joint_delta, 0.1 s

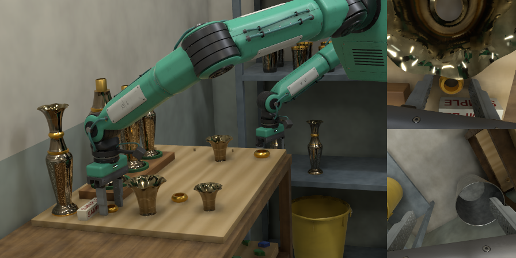R joints 64 26 -105 82 -112 62 -116, 561 -127 746, 0 0 -100, 0 100 0, 110. L joints 52 80 -82 75 91 -59 9, 464 692 850, 0 0 -100, -24 97 0, 54. Torso joints 742. Base. Camera -692 1599 1394, 67 -71 -24, -74 -67 -6

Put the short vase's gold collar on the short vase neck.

L500499500498501500498460 B500500500
